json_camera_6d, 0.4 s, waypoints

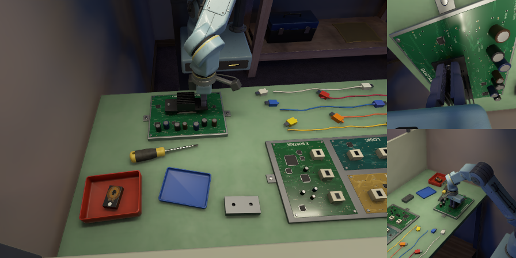R 32 -86 720, 3 61 79, -3 79 -61, 9. Camera 570, -3 -61 -79
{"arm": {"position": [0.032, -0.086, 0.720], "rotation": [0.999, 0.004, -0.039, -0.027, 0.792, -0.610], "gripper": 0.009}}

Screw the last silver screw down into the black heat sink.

{"arm": {"position": [0.029, -0.088, 0.721], "rotation": [0.616, 0.614, -0.493, -0.787, 0.501, -0.360], "gripper": 0.000}}
